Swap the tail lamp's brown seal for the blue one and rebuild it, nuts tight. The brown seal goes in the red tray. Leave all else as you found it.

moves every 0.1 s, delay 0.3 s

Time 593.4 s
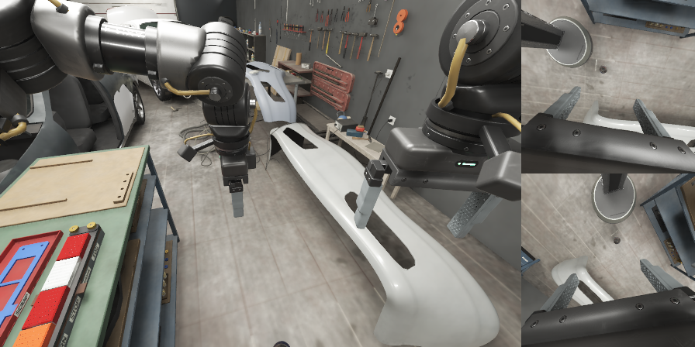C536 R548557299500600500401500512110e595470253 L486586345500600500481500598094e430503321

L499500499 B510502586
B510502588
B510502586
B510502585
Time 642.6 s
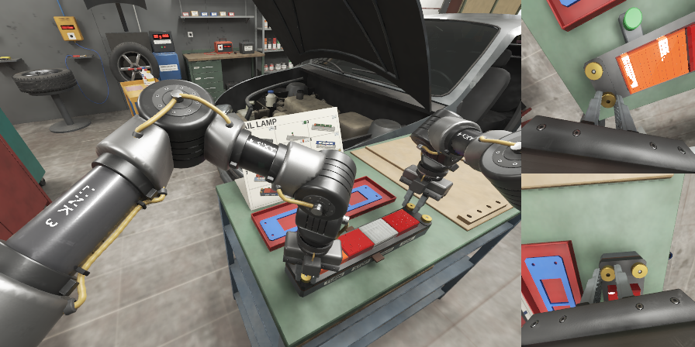C536 R619625375500600500563500422023e599545314 L526625319500600500599500489023e470533328

R500499500500434500500e500499500 L500499500500434500500
R500499500500435500500e500500500 L499500500500435500500e502495498
R500499500500435500500e499501501 L499500500500435500500
R500499500500435500500e500500500 L499500500500434500500e502498499
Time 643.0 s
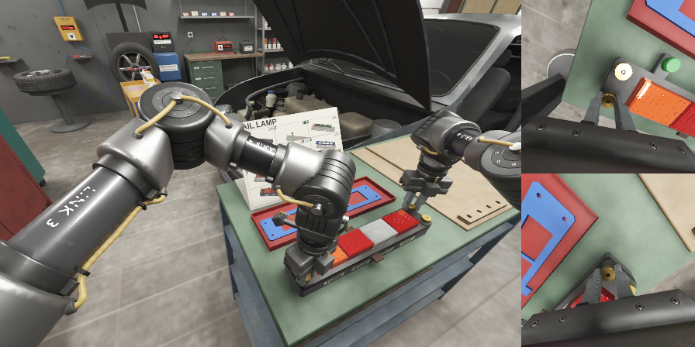C536 R619625375500600500600500496023e599545314 L526625319500600500573500568023e470534328

R500499500500435500500e500498500 L499500500500435500500e500499500
R500499500500434500500e502496499 L499500500500434500500
R500499500500447500500 L499500500500448500500
R499499500500469500500 L499500500500470500500
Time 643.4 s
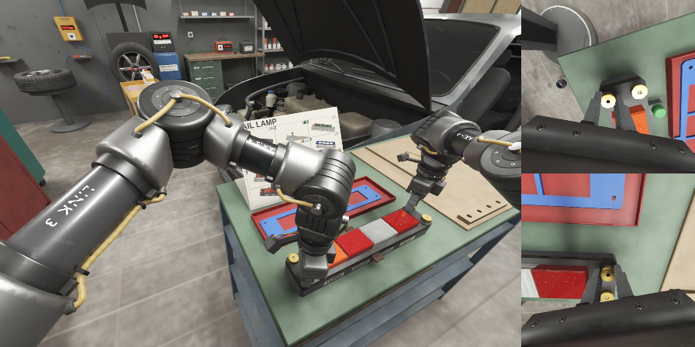C536 R619625375500600500570500571023e598545314 L526625319500600500499500600023e470533328

hold
L499500500500498500500
hold
hold
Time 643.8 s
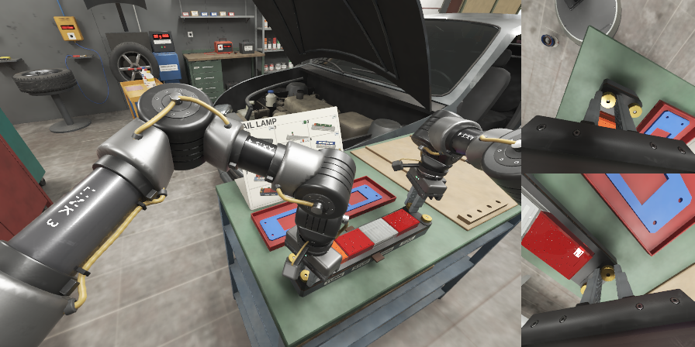C536 R619624375500600500509500600023e599543313 L526625319500600500437500577023e470534328

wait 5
R498499500500500500511 L499500500500500500511
hold
hold
hold
R500499499500513500500 L501499499500513500500
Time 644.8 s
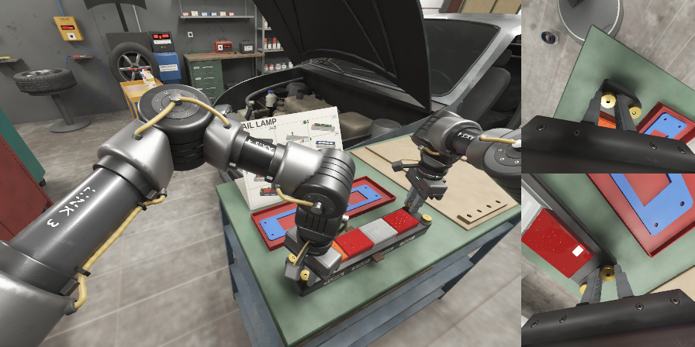C536 R619624375500600500508500600023e599543314 L526625319500600500435500576023e469535328

R501500500500535500500e493512504 L501499499500535500500
R501500500500555500500 L501499499500555500500
R500500500500563500500 L499500500500563500500e504484494
R499500499500565500500e494509502 L499500500500565500500
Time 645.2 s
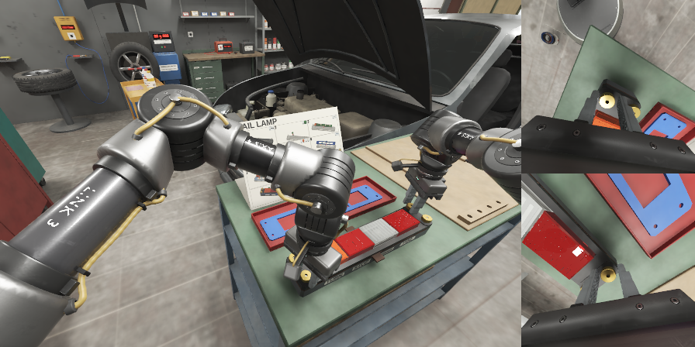C536 R619624375500600500511500599034e599543314 L526625319500600500438500578034e470534328

R499500499500565500500e501501500 L499500500500565500500
R500500499500565500500e503498499 L500500499500566500500
R500499500500565500500e500499500 L501499500500565500500
R500500500500565500500e499500499 L500499500500565500500
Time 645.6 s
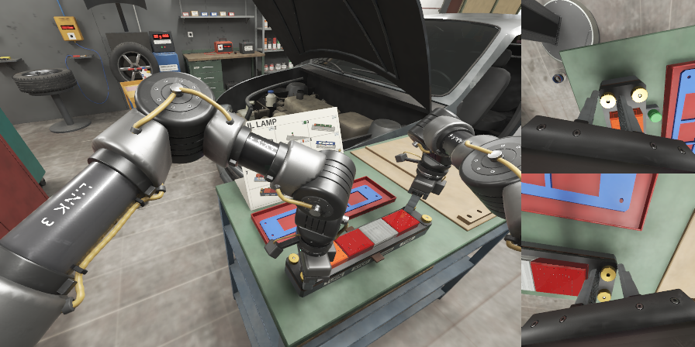C536 R619624375500600500576500565034e595550316 L526625319500600500508500600034e471529326

R499500500500566500500e500500499 L499499501500565500500
R500500500500565500500e500501500 L499500500500565500500
R500499500500565500500e500499499 L500500500500565500500
R501499500499565500500e499498500 L500500499500565500500
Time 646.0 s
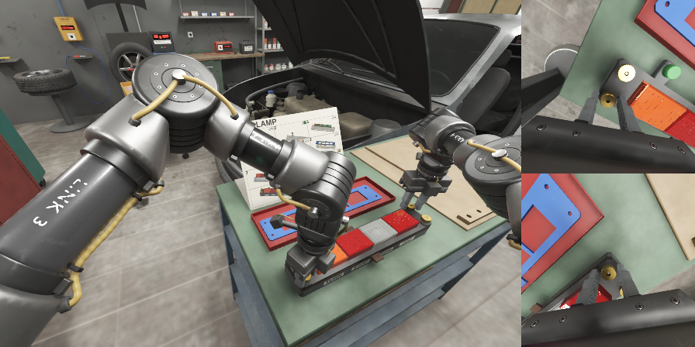C536 R619624375500600500599501485034e596549316 L526625319500600500580500560034e473524324

R500500500500565500500e500499500 L500500500500565499500e501494496
R499500500500565500500e499501500 L499499500500565499500
R499500500500565500500e500500500 L499500500500565500500e498502502
R500500500499565500500e500498500 L499500500500565500500
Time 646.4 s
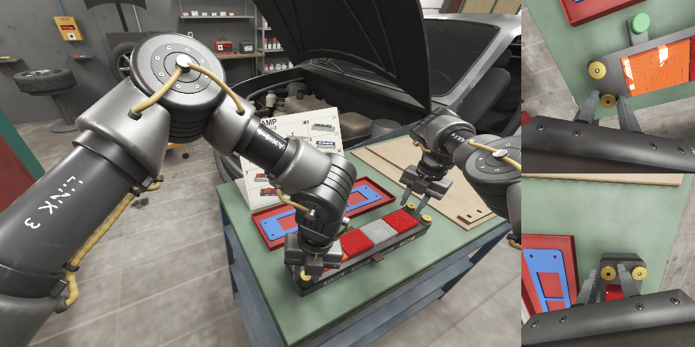C536 R619624375500600500555500416034e596549315 L526625319499600500598500480034e475519320

R500500499500566500500e500499500 L500500500500566500500e498504502
R500500499500565500500e500501500 L500500500500565500500
R500499500500565500500e500500500 L500500499500565500500e498503503
R500499500500565500500e499500500 L500500500500565500500
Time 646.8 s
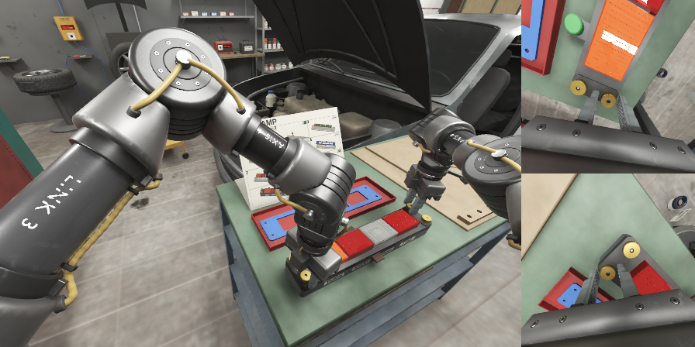C536 R619624375500600500473500404034e596549315 L526625319500600500549500413034e475518320

R499499500500565500500e499500500 L500500500500565500500e498503503
R499500500500565500500e500500500 L500499501500565500500
R500500500500565500500e500499500 L500500499500566500500e498503502
R500500500500566500500e500500500 L500500500500566500500
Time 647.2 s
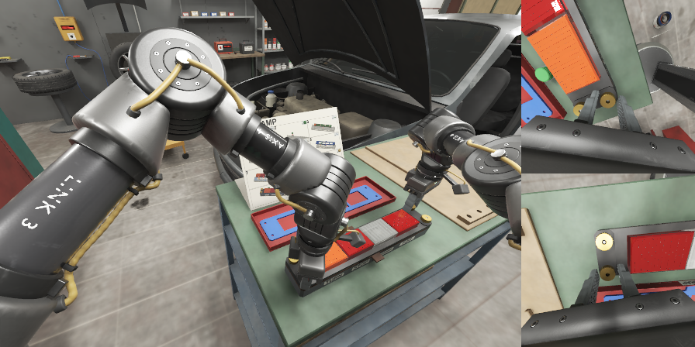C536 R619624375500600500410500456034e595549316 L526625319500600500468500405034e475518320

R500499500500565500500e496504502 L500500499500565500500
R500500500500553500500 L499499501500553500500
R500500499500530500500 L499499500500530500500
hold
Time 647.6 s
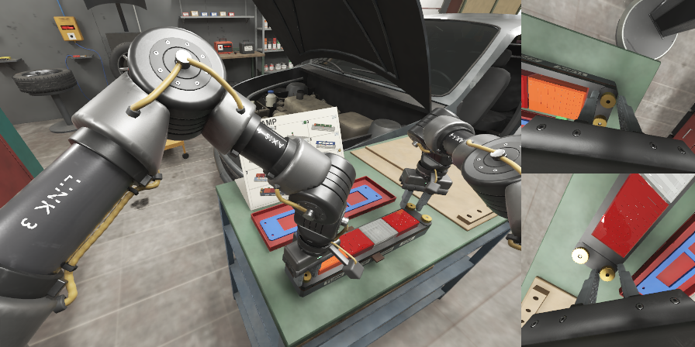C536 R619624375500600500407500537034e595549316 L526625319500600500408500461034e475518320

L500500500500501500500
R500500500500500500500
hold
hold
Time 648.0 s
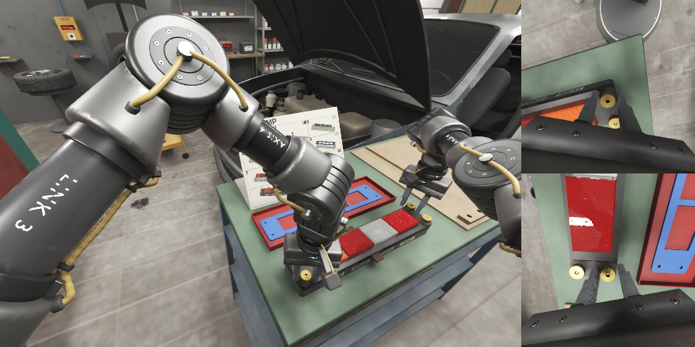C536 R619624375500600500435500576034e593551316 L526625319500600500400500508034e476515318

hold
hold
R500500500
R501500500
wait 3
R500500500500500500466 L500500500500500500466
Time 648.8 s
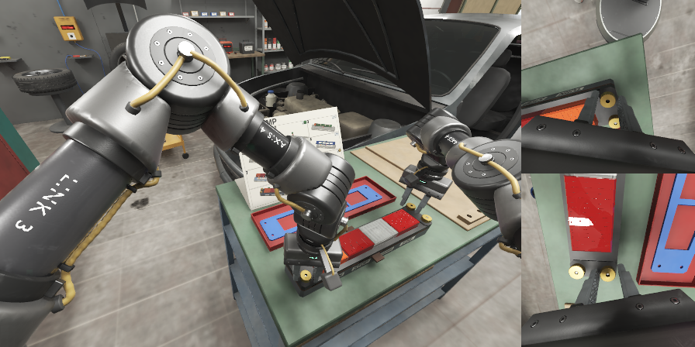C536 R619624375500600500435500576034e593551316 L526625319500600500400500508034e476515318

hold
hold
hold
hold
hold
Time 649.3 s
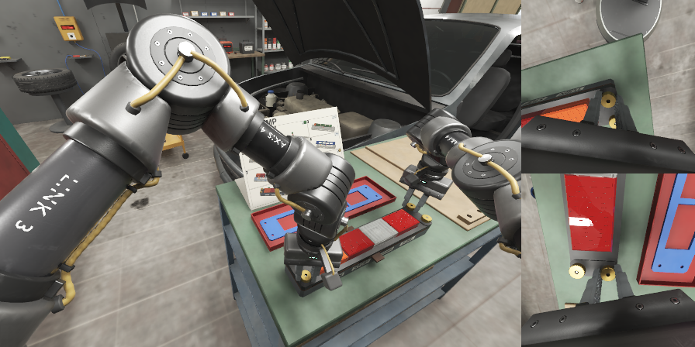C536 R619624375500600500435500576023e593551316 L526625319500600500400500508023e476515318

R499500500500488500500 L500500499500488500500
R499500500500466500500 L500500499500466500500
R500500500500446500500 L500500499500446500500
R500500500500437500500 L500500499500437500500
R500500500500436500500e508489496 L500500500500436500500
R500500500500436500500e503495498 L500500500500435500500
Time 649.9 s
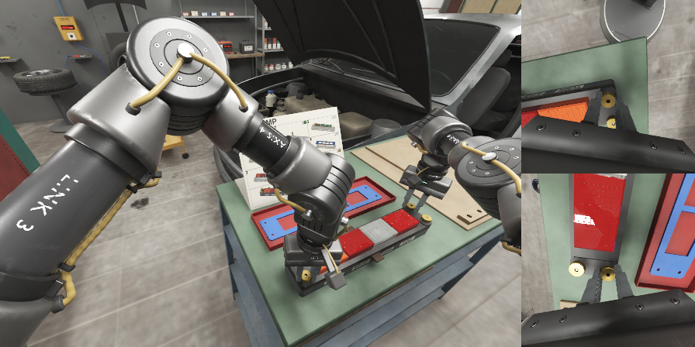C536 R619624375500600500424500565023e595550316 L526625319500600500400500492023e476516319

R499500500500436500500e502499500 L500500500500435500500
R499500500500436500500e502499500 L500500500500436500500
R499500500500436500500e499501500 L500500500500436500500
R499500500500436500500e499501500 L500500500500436500500
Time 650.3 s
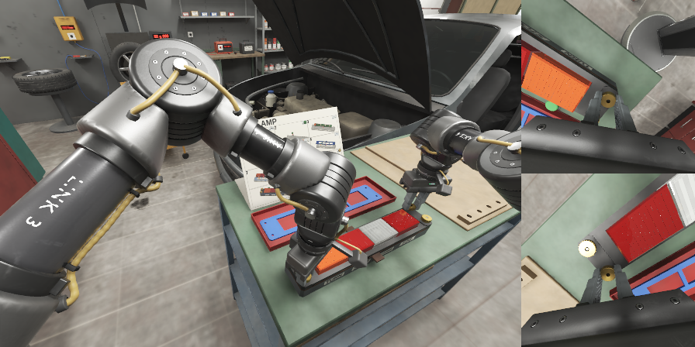C536 R619624375500600500401500488023e598545314 L526625319500600500438500421023e473522322

R499500500500436500500e499499499 L500500500500436500500
R499500500500436500500e501500500 L500500500500436500500
R500500500500436500500e500501500 L500500500500436500500
R500500500500436500500e500501500 L500500501500435500500
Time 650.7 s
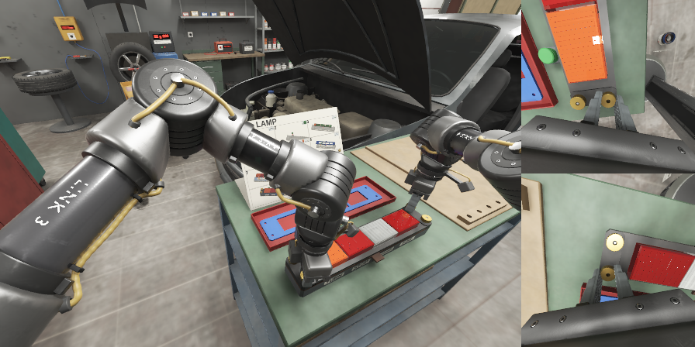C536 R619624375500600500442500419023e599545314 L526625319500600500516500401023e471527325

R500500500500436500500e500498500 L500500501500436500500e499504501
R500500500500436500500e500500500 L500500501500436500500
R500500500500436500500e500499500 L500500501501436500500e499499500
R499500500500436500500e499501500 L500500501500435500500e500499500
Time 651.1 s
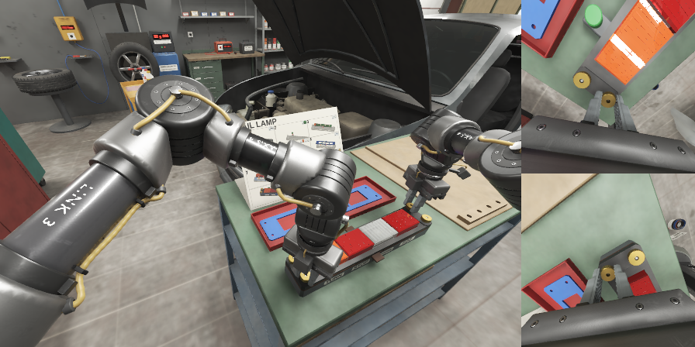C536 R619624375500600500521500402023e599545314 L526624319500600500584500445023e470532327

R499500500500435500500e500500500 L500500501500435500500
R500500500500436500500e500500500 L500500500500436500500e501499499
R500500500500436500500e500499500 L499500500500436500500e499500500
R500500500500436500500e499500500 L499500500500436500500e501498499
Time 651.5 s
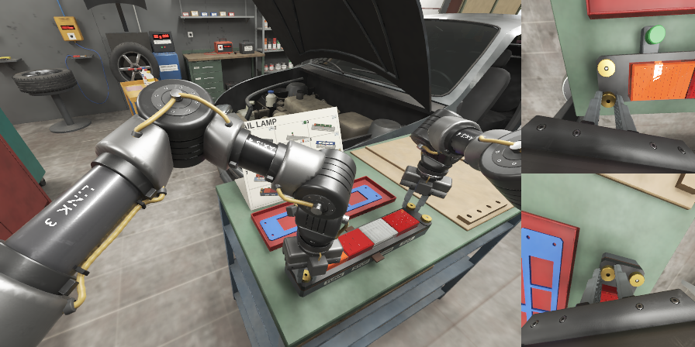C536 R619624375500600500586500449023e599544314 L526625319500600500597500525023e470533328

R500498500500449500500e499501501 L499499500500449500500e501495498
R499496500500471500500 L499496500500471501500
R499495500500489500500 L499495500
hold
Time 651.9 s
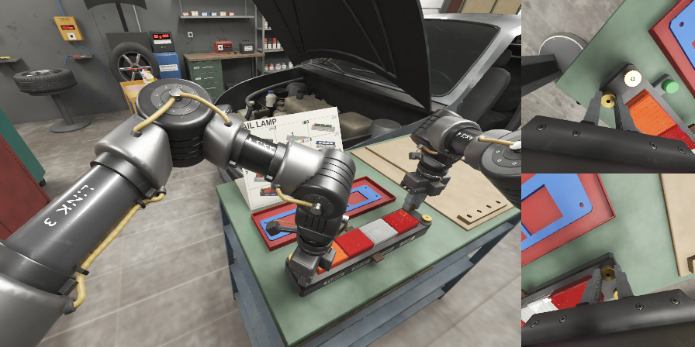C536 R619624375500600500595500530023e599544314 L526625319500600500546500589023e470533328

L500499500500500500500
R500499500
hold
hold
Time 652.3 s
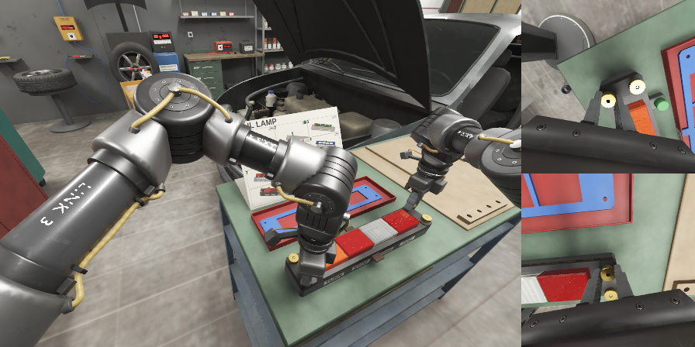C536 R619623375500600500584500553023e598544314 L526623319500600500522500597023e470530327

R499488500500504500500 L499489501500502500500
R498478500500510500500 L497481506500507500500
R493478501500529500500 L493480521500524500500
R489488501500549500500e487502504 L487487536500542500500
R486497502500562500500e489505504 L484495548500555500500
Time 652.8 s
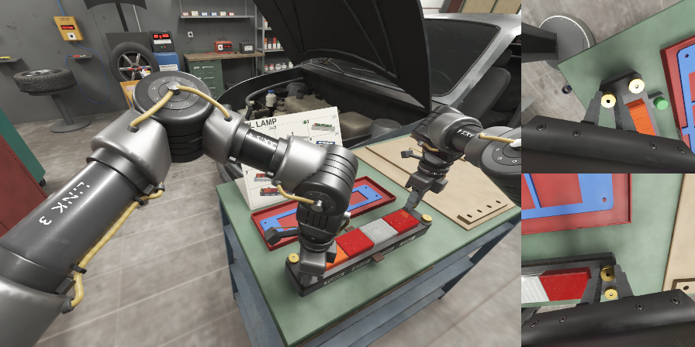C536 R619621375500600500586500551023e598543314 L526621319500600500524500597023e470530327

R486500503499565500500e494500503 L484503550500557499500
R486501502499565500500e497496501 L489520538500545499500
R487500502500565500500e496496500 L493536524501529500500
R487499502500565500500e496498501 L496545510501514500500
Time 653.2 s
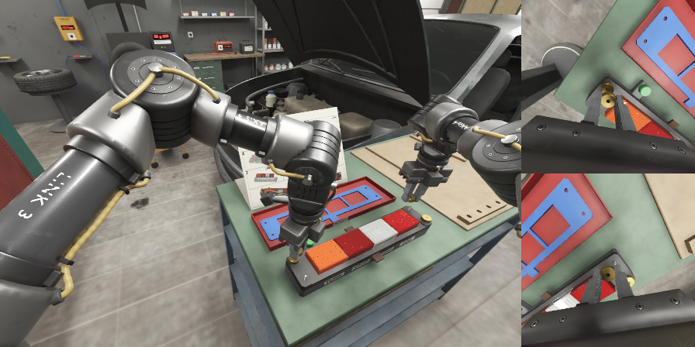C536 R615616376500600500600500491023e595542315 L522617333499600499570501571023e466524326

R487500502500566500500e496500502 L498544503
R486500502500565500500e493499501 L500534500
R486500502500566500500e494501502 L500523499
R486499502500566500500e494498501
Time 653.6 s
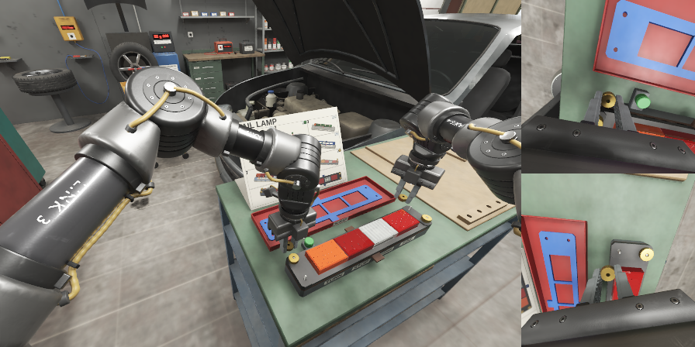C536 R610616377500600500559500419023e593541316 L519630342500600500591500542023e466529328

R486499502500567500500e495497501 L500503499
R486499502500565500500e494497501
R487502502500563500500e494501502
R489517502500554500500e495512503
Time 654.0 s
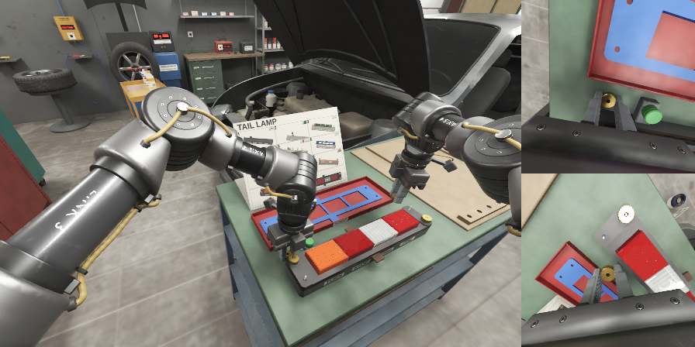C536 R605617378500600500477500403023e591541316 L519638341500600500591500542023e467536330

R492533501500541500500e497525504
R495545500500524500500e498533503
R498547500e499533502
R500538500e499526501
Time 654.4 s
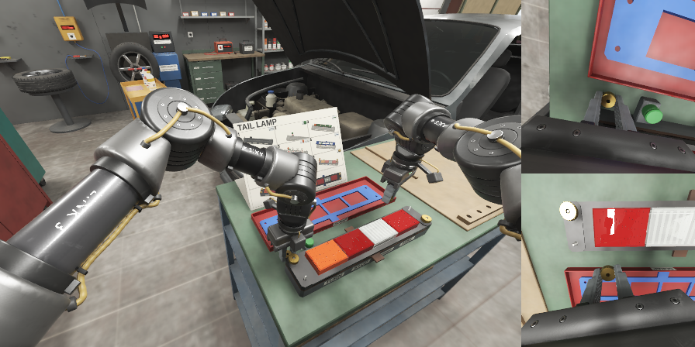C536 R601620379500600500416500445023e589542317 L519638341500600500591500542023e467536330

R500524501e499516501
R500510501e500506499
hold
R500500500
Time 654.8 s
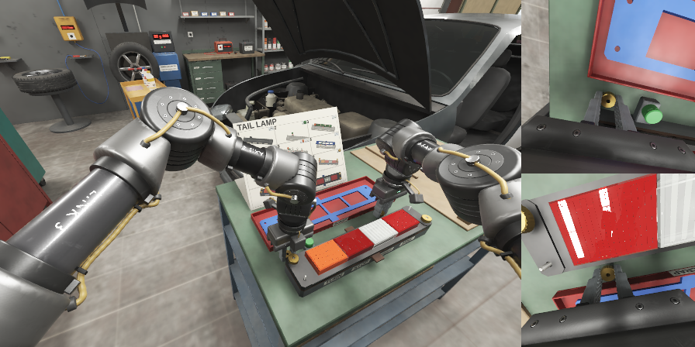C536 R600636379500600500409500458023e588554318 L519638341500600500591500542023e467536330

hold
R500500500500501500500
hold
hold
R500500500500500500513 L500500500500500500513
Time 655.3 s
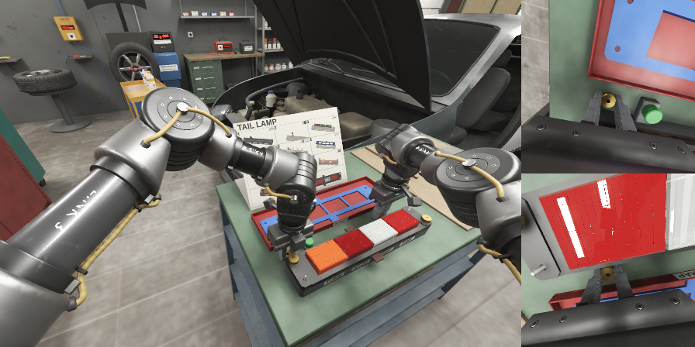C536 R600638379500600500409500458023e588556318 L519638341500600500591500542023e467536330

hold
hold
hold
R500494500 L500494500
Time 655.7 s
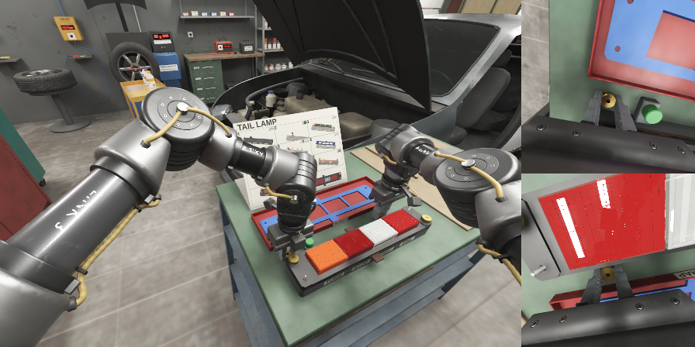C536 R600638379500600500409500459023e588556318 L519638341500600500591500542023e467536330

R500485500 L500484500
R500470500 L500468500
R500456499 L500453499e494466492
R505447495500508500500e509460494 L499446498500511500500e495459488
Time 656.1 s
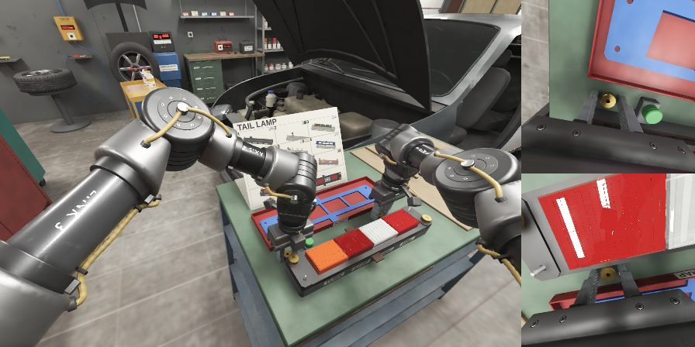C536 R600637379500600500409500458036e588556318 L519638341500600500591500542036e467536330

R515449488500522500500e521458489 L500450496500529500500e498457484
R529461481500539500500e535463483 L501464494500548500500
R540479475500553501500e546478479 L502482493500560501500
R545494472500559501500e549488477 L502495493500565501500
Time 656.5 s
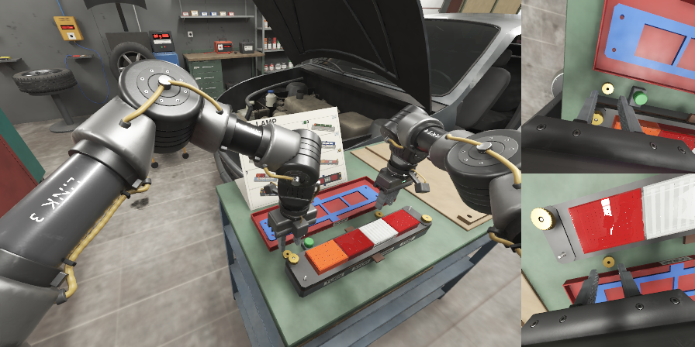C536 R600623379500600500408500460036e589546317 L519623341500600500592500539036e465525327

R546500472500561501500e548492475 L502501494500567500500
R538502477500552500500e537496479 L501500493500567500500e503491494
R525503483500536500500 L500500492500567500500e502494496
R513504491500520500500 L500499492500568500500e501498499
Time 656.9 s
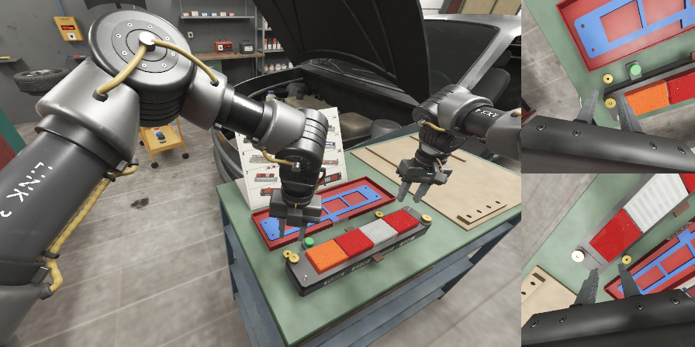C536 R613613371500600500402500520036e605535310 L520613339500600500595500470036e466513322

L500500494499567500500e501498498
R501501500499502500500 L501500494499567500500e500498499
L501500494500567500500e501496497
L501500492500568500500e501497498
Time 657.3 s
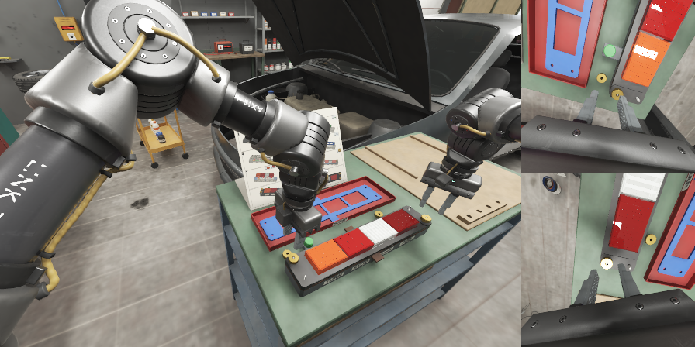C536 R624614364500600500425500566036e616535304 L520613337500600501538501407036e467511320

L501500492500568500500e501499499
L501500492500567500500e501498498
L501500493500566500500
L500501494500557500500
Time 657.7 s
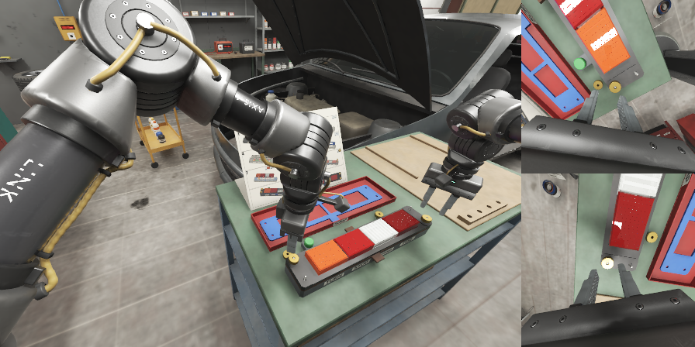C536 R625614364500600500427500568036e615535304 L520613334500600500454500411036e468510318

L500503496500541500500
L500504497500524500500
L500503499
hold
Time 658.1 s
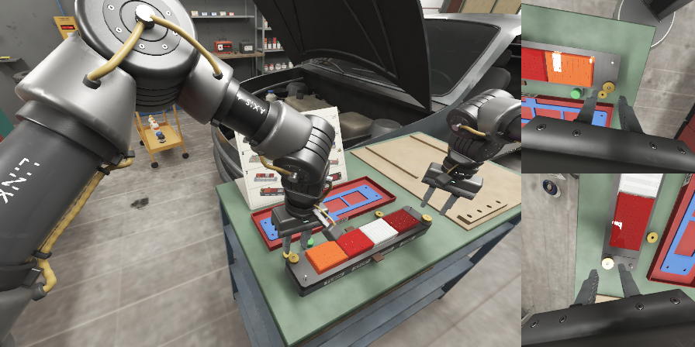C536 R625614364500600499426500568036e615535304 L521613331500600500403500475036e469507317

hold
hold
R500507499 L500507500
R500515499 L500515500500500500500
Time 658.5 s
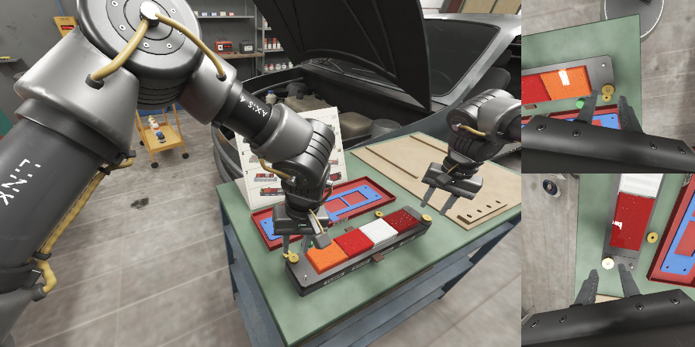C536 R625614364500600500426500568036e615535304 L521614331500600500400500497036e470507316

R500523499 L500522500e503518510
R500524501 L500523501e501522513
R500520501 L500520500e500520511
R500515500501501500500 L499516500
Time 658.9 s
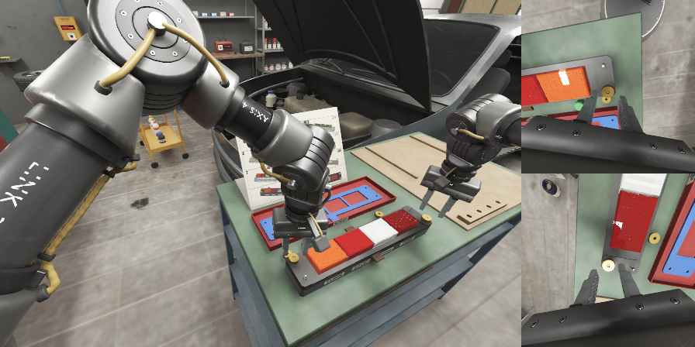C536 R625617364500600500427500568036e616537304 L521618331500600500400500496036e471509317

R499508499 L499509499
hold
hold
R500500500
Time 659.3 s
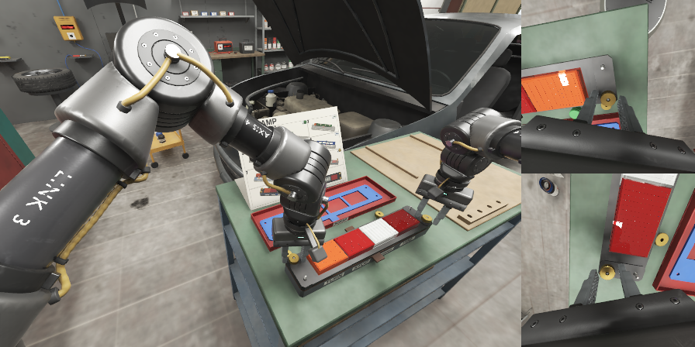C536 R625625363500600500427500568036e617541304 L521625331500600500400500496036e471516320

hold
R500500500500500500464 L500499500500500500464
hold
hold
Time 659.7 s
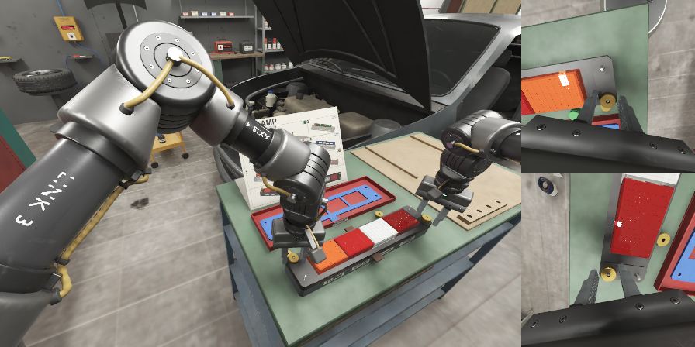C536 R625625364500600500427500568036e617542304 L521626331500600500400500496036e471517321

L500500500
hold
hold
hold
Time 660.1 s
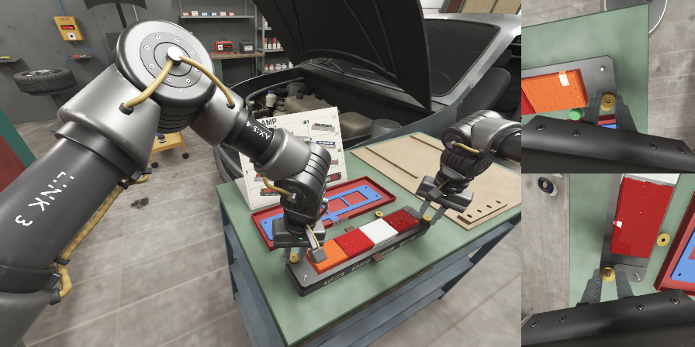C536 R625625364500600500427500568023e617542304 L521625331500600500400500496023e471516321

hold
R500500500500487500500 L499500500500488500500
R500499500500465500500 L499500500500465500500
R500499500500446500500 L499500500500445500500
R500499500500437500500 L499500500500435500500
R500499500500435500500 L500500500500434500500
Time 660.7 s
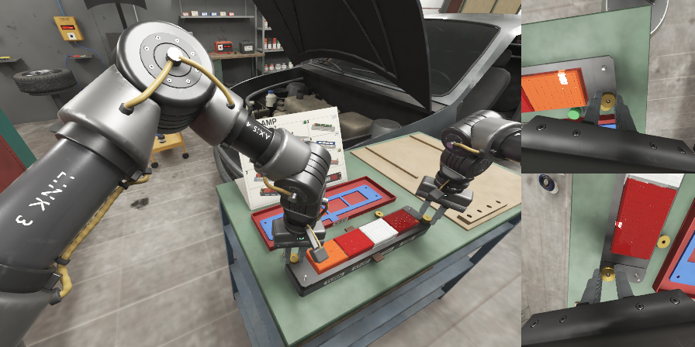C536 R625625364500600500421500562023e617542304 L521625331500600500401500488023e471517321

R500499500500435500500e499497500 L500500500500434500500
R500499500500435500500 L500500500500435500500
R500499500500437500500e500501500 L500500500500436500500
R500499500500435500500e500501500 L500500500500434500500
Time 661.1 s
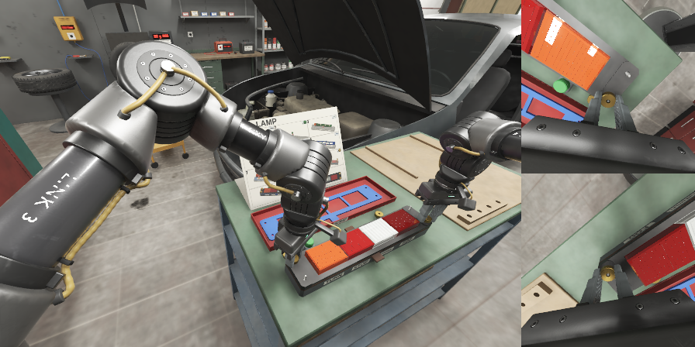C536 R625625364500600500401500486023e617539304 L521625331500600500441500419023e468522325

R500499500500435500500 L500500500500434500500
R500499500500435500500e500500500 L500500500500434500500
R500499500500436500500 L500500500500435500500
R500499500500436500500e501502499 L500500500500435500500e498511504
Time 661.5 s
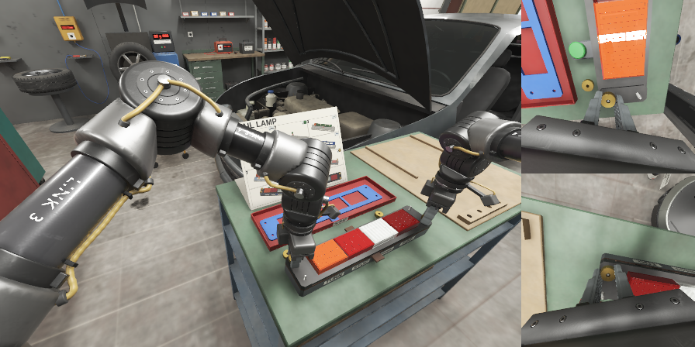C536 R625625364500600500443500418023e616539304 L521625331500600500521500402023e466527328

R500499500500436500500e501501500 L500500500500435500500e498507502
R500499500500435500500 L500500500500434500500e499503501
R500499500500436500500e500499499 L500500500500435500500e499501501
R500499500500436500500 L500500500500435500500e501498499
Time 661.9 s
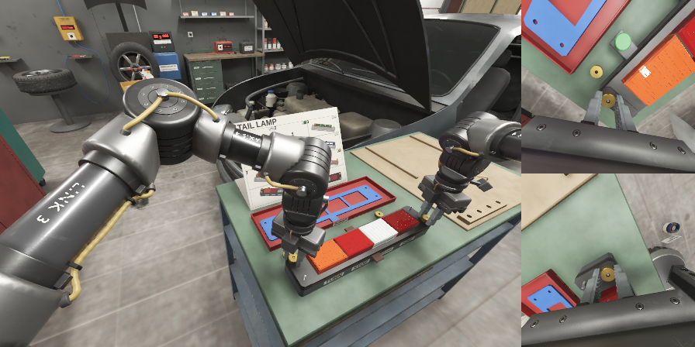C536 R625625364500600500523500403023e616538304 L521625331500600500587500450023e464533330

R500499500500436500500e502502499 L500500500500435500500
R500499500500436500500e501502500 L499500500500435500500e501499499
R500499500500436500500 L499500500500435500500
R500499500500435500500e500500500 L499500500500435500500e501497499
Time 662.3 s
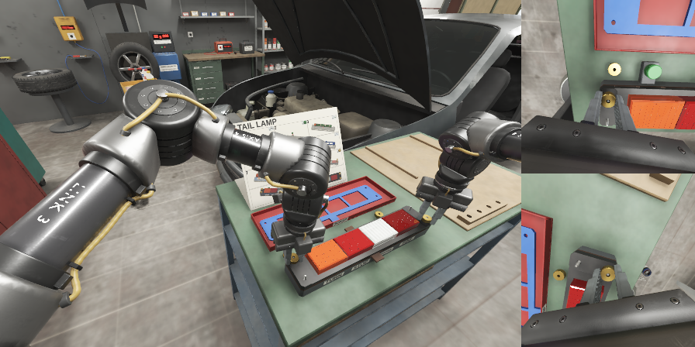C536 R625625364500600500587500451023e616538304 L521625331500600500595500532023e464533330

R500499500500436500500 L499500500500435500500
R500499500500436501500e500502500 L499500500500435500500e502496499
R500499500500436500500e500502501 L499500500500435500500e500501500
R500499500500436500500 L499500500500435500500e501497499
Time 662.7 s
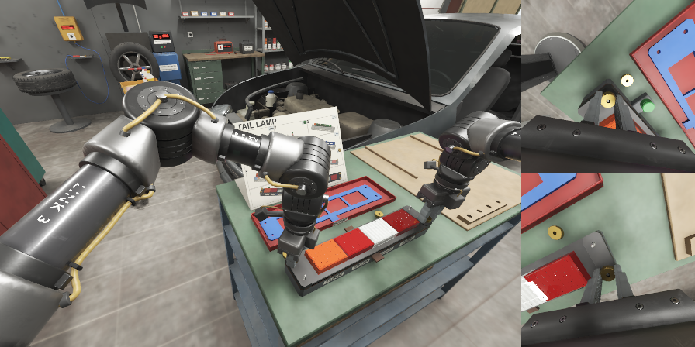C536 R625625364500600500595500532023e616538304 L521625331500600500539500592023e463534330

R500499500500436500500 L499500499500434500500e500500500
R500499500500448500500 L499500499500447500500
R500499500500470500500 L499500499500470500500
hold
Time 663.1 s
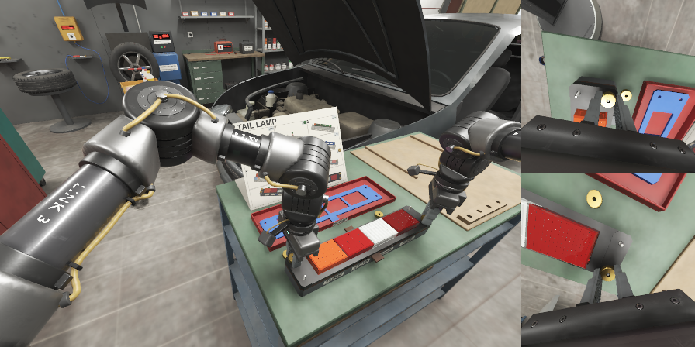C536 R624625364500600500541500591023e617539304 L521625331500600500456500590023e463534330

hold
hold
R500499500500501500511 L499500499500501500511
hold
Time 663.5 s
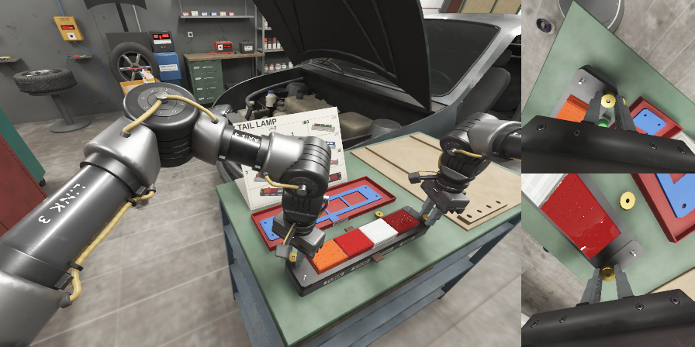C536 R625625363500600500505500600023e616536303 L521625331500600500426500568023e463534330

hold
hold
R499500500499513500500 L500500500500513500500
R499501500500535500500 L500500500500535500500
R499501500500554500500 L501500500500555500500e504486495
